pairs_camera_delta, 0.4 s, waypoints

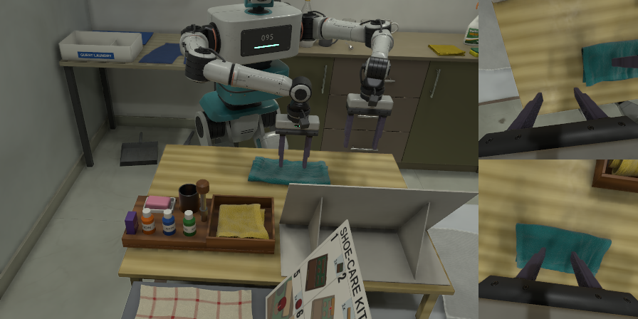R 173 11 1336, -2 82 57, -100 -6 5, 64. L 393 -51 1340, -2 83 56, -100 -7 6, 80. Base. Camera 809, 2 -83 -56

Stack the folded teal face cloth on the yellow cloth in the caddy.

R: position x=+0 y=+1 z=-2 rotation rx=-0.3 ry=+0.5 rz=+0.0 | L: position x=+10 y=-2 z=-4 rotation rx=-0.3 ry=+0.3 rz=-0.3 | base forward=+0 left=+0 turn_left=+0.0
